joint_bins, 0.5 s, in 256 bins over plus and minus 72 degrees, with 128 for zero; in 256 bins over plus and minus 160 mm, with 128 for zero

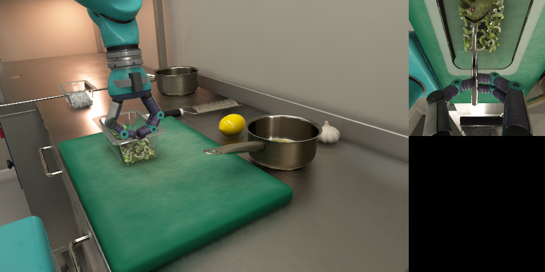R joints -30 14 105 -30 78 11, 360 141 992, -1 -16 -99, 100 1 -1, 3, tips 0 -11 109, 10 6 109, -10 6 109. Torso joints 524. Camera 196 -343 1208, 49 77 -40, 84 -54 -3

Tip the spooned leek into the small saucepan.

149 118 143 172 105 95 0 128 128 128 128 128 128 128 127 127 128
